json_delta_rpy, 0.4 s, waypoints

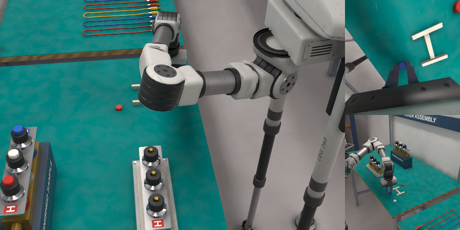R 471 -244 34, 0 0 -100, 94 -33 0, 21. Base. Camera 747 893 959, -18 -72 -67, -97 25 0

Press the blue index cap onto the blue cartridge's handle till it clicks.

{"arm": {"position": {"x": 47.4, "y": 123.6, "z": 61.1}, "rotation": {"roll": 0.1, "pitch": 0.0, "yaw": 0.0}, "grip": 0.10}, "base": {"forward": -0.1, "left": 0.2, "turn_left": 0.0}}
